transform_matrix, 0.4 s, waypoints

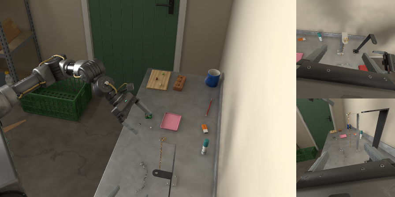R 465 -196 174, 82 56 -12, 57 -81 12, 110. L 618 -18 329, 46 -67 -58, -83 -56 0, 110. Camera 161 -758 1168, 42 65 -64, 85 -53 2
right matrix: 0.030 0.569 0.821 0.465 0.164 -0.814 0.558 -0.196 0.986 0.118 -0.118 0.174; gripper: 0.110
left matrix: 0.327 -0.826 0.459 0.618 -0.479 -0.563 -0.673 -0.018 0.815 0.000 -0.580 0.329; gripper: 0.110

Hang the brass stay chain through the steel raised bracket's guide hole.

right matrix: 0.031 0.569 0.822 0.465 0.165 -0.814 0.557 -0.196 0.986 0.118 -0.119 0.174
left matrix: 0.328 -0.828 0.455 0.598 -0.481 -0.561 -0.673 0.012 0.813 0.002 -0.583 0.338
